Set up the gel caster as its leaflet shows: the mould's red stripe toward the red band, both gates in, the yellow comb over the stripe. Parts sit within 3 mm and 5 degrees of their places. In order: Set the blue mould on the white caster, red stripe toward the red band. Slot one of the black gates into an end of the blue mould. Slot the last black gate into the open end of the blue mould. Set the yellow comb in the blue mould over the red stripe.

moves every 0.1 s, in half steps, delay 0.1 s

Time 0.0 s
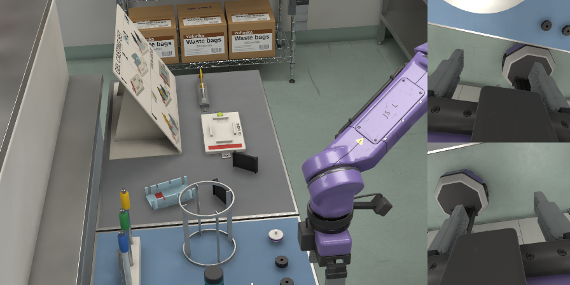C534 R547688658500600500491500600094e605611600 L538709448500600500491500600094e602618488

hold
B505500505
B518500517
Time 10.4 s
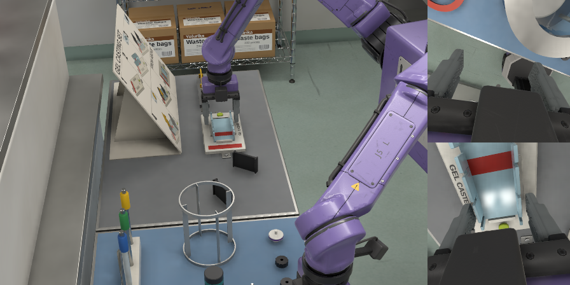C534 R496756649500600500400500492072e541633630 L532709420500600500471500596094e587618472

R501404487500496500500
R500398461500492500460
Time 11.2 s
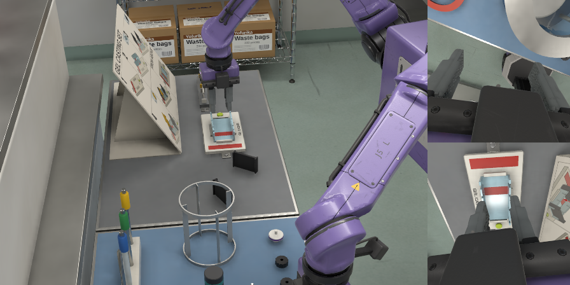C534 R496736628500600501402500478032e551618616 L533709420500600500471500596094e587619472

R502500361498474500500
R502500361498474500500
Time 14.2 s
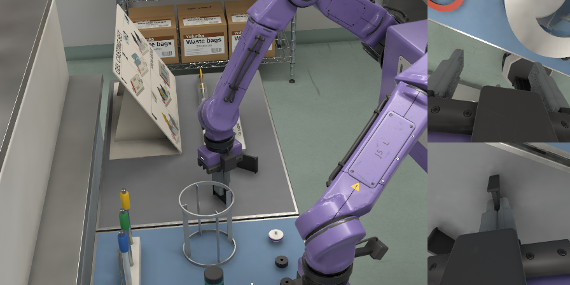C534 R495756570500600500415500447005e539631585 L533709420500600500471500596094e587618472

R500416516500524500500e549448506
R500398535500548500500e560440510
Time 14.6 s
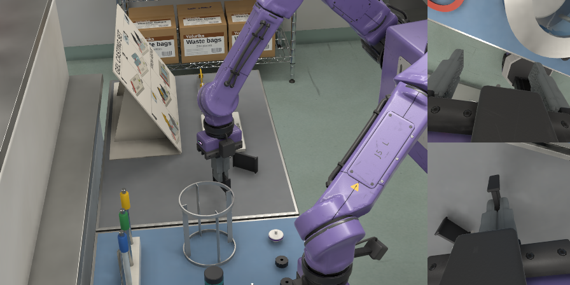C534 R495745572500600500410500457005e546624586 L532709420500600500471500596094e587619472

R503464627500594498500
R501484638500598498500
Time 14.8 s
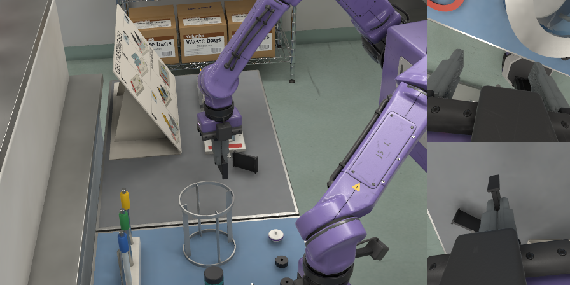C534 R495738579499600500402499478005e550620588 L533709419500600500471500596094e587619472

R502494640502602500500
R502498640502604500500
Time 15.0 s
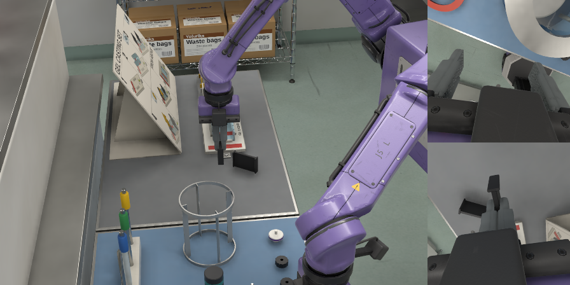C534 R495736591500600499400500506005e551618592 L533709420500600500471500596094e587619472

R502498640502604500500e487506522
R502500642502604500500
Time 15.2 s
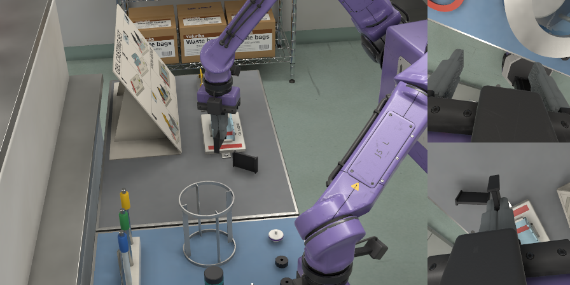C534 R495736602500600500407500536005e551618595 L532709420500600500471500596094e587619472

R500500642502602500500
R500500642502600500500
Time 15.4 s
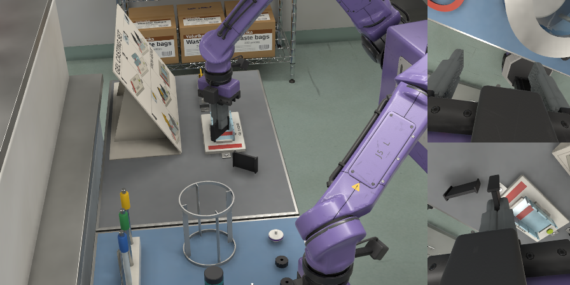C534 R496736614500600500422500562005e549619597 L533709419500600500471500596094e587618472

R502500642500594500500
R504504639500588502500
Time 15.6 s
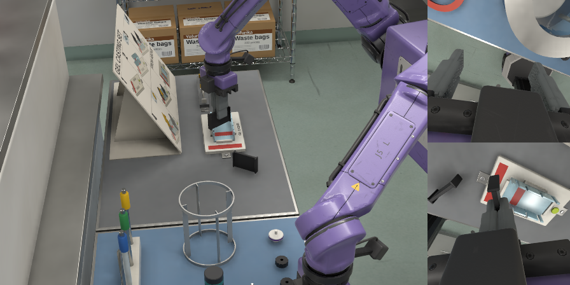C534 R496736626500600500443500582005e547620600 L532709420500600500471500596094e587618472

R503512629502574501500e468530545
R501524611502556500500e466536544
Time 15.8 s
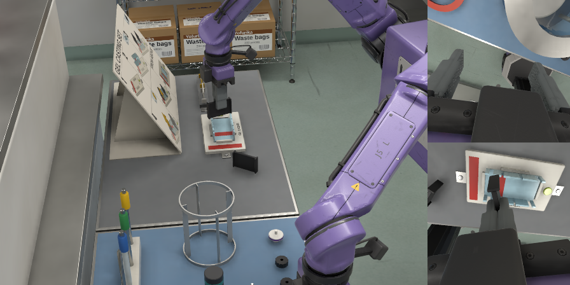C534 R496736637500600499467501594005e545622604 L533709420500600500471500596094e587618472

R501534578502534500500e468536537
R500540548
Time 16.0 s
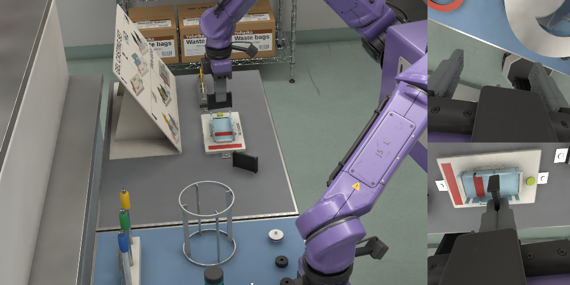C534 R496737647500600500485501599005e542624608 L533709420500600500471500596094e587618472

R500530523
hold
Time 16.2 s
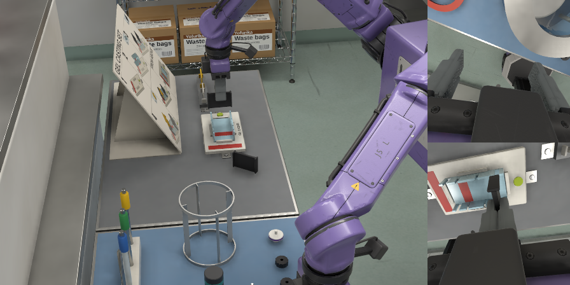C534 R496741653501600500492500600005e540627611 L532709420500600500471500596094e587618472

R500504502
hold
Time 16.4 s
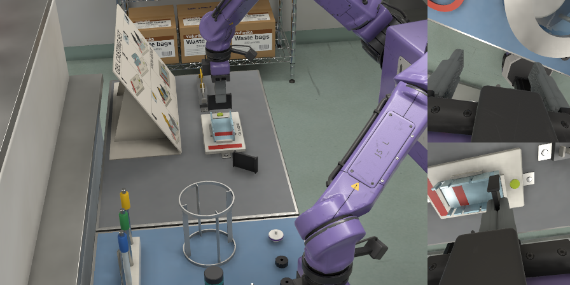C534 R496743654500600500492500600005e539629612 L533709420500600500471500596094e587618472

hold
R501502496
R502504491
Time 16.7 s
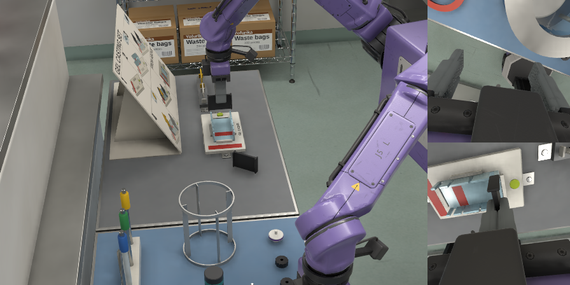C534 R496743654500600500492500600005e539629612 L533709420500600500471500596094e587618472

R502506491
R502508493
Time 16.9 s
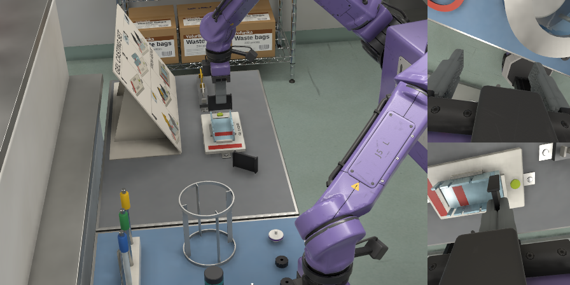C534 R496743653500600500492500600005e539629612 L532709420500600500471500596094e587618472

R503514495
R501518498
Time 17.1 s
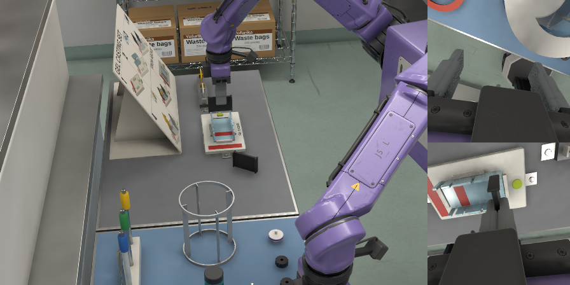C534 R496744652500600500492500600005e538629612 L533709420500600500471500596094e587618472

R502526500
R500532500
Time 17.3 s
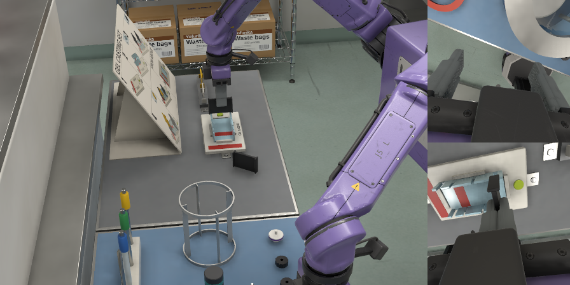C534 R497745652500600500492500600005e538629612 L533709420500600500471500596094e587618472

R500532500
R500528500
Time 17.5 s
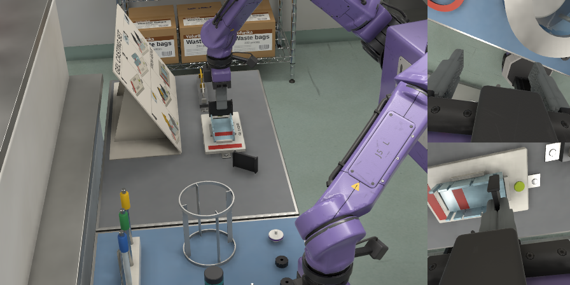C534 R497748652500600500492500600005e537631613 L533709420500600500471500596094e587618472

R500518500
hold
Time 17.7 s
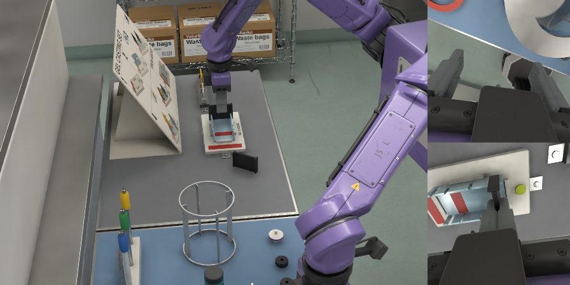C534 R496750652500600500492500600005e536632614 L532709420500600500471500596094e587618472

R500502500
hold
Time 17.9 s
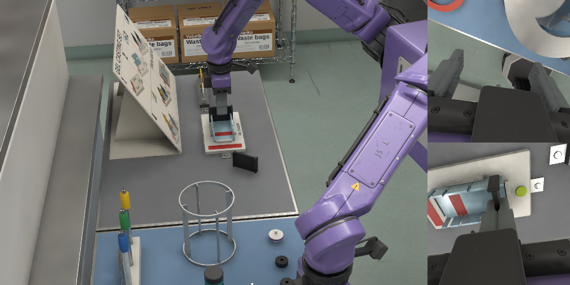C534 R496751652500600500492500600005e536633614 L533709420500600500471500596094e587618472

hold
R500502500500500500513
hold
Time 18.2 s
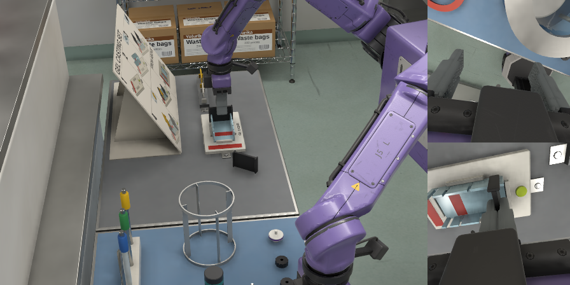C534 R496751652500600500492500600005e536633614 L533709420500600500471500596094e587618472

hold
hold
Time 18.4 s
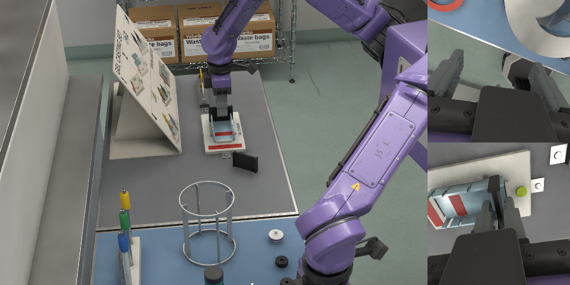C534 R496752652500600500492500600018e536633614 L532709420500600500471500596094e587618472

R500486500
R500462500
R505434486500504500500
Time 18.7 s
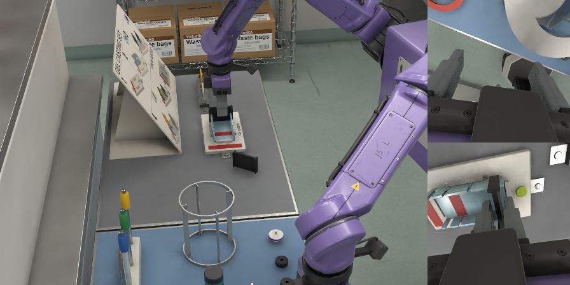C534 R496751652500600500492500600018e536633614 L532709420500600500471500596094e587618472

R512412464500512500500e540446445
R521418429500522500514
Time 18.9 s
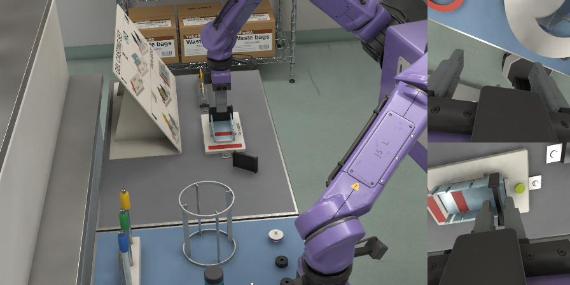C534 R497745651500600500493500600018e540627611 L532709420500600500471500596094e587618472

R530444398500532500500
R536474373500540500500
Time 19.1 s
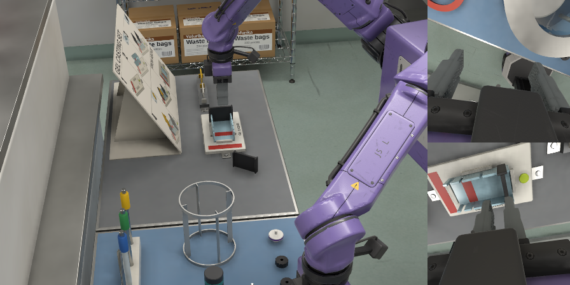C534 R498739648500600500498500600026e542625607 L532709420500600500471500596094e587618472

R538492365500546498500
R541500360498550499500e547486391
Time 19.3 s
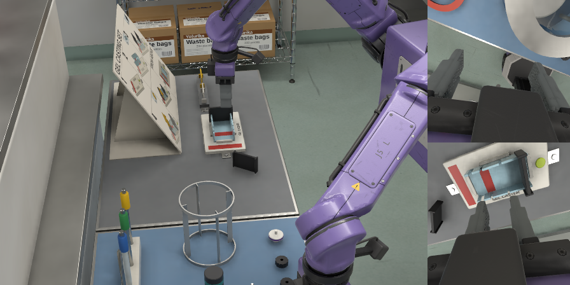C534 R501736637499600501508499600032e546621599 L533709419500600500471500596094e587618472

R543502357498550499500e552492396
R542512362498548500500e549492418
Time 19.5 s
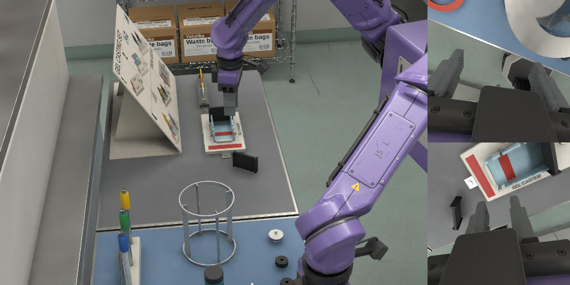C534 R504736626500600501522499598032e549620590 L532709420500600500471500596094e587618472

R540528370500544498500e536494448
R532544397500536498500e515500476
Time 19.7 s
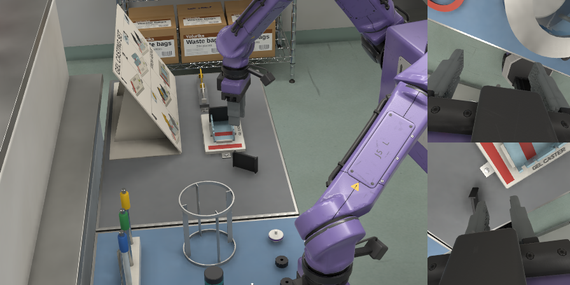C534 R507736614499600501535500593032e554619582 L533709420500600500471500596094e587618472

R520554433498522499500e490510494
R512548464e480514503
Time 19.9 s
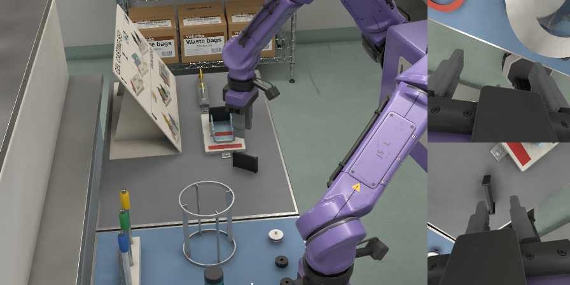C534 R510739605500600501546499589032e556619578 L533709419500600500471500596094e587618472

R506530484498504500500e483510504
hold
